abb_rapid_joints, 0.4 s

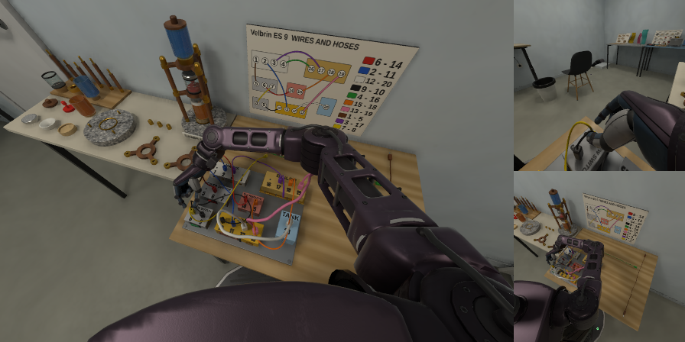R joints 69 6 -93 75 124 -59 -24, 343 164 85, -66 1 -75, 1 100 0, 9, tips 13 24 104, 13 54 106, 6 37 62, -8 34 56, -18 33 50. Torso joints 652. Base. Head -5 57. Camera 121 -7 579, 54 -4 -84, -8 -100 0
MoveAbsJ [68.8,6.0,-93.4,74.7,124.0,-59.4,-24.3], vmax, fine, tool0;
g_MoveTo 8.6;
Set_thumb [12.8,24.2,104.4];
Set_index [12.9,53.8,105.6];
Set_middle [5.7,36.9,62.3];
Set_ring [-8.2,33.7,55.5];
Set_little [-18.2,32.5,49.7];
Set_torso [651.6];
Set_base [0.0,0.0,0.0];
Set_head [-4.8,57.3];

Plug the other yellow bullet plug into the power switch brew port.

MoveAbsJ [75.4,7.2,-93.6,79.6,118.7,-56.2,-21.0], vmax, fine, tool0;
g_MoveTo 15.2;
Set_thumb [12.8,20.0,104.4];
Set_index [12.8,58.4,104.9];
Set_middle [5.6,36.9,61.8];
Set_ring [-8.2,33.5,55.6];
Set_little [-17.9,32.5,49.1];
Set_head [-4.9,57.2];
